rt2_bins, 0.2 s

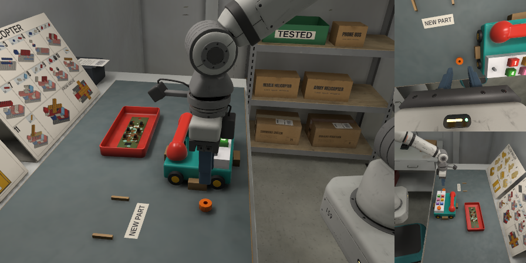R 476 22 105, -1 0 -100, -25 -97 0, 36. Camera 547 510 464, -9 -86 -49, -100 10 2

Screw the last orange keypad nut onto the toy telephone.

0 128 129 101 129 128 201 172
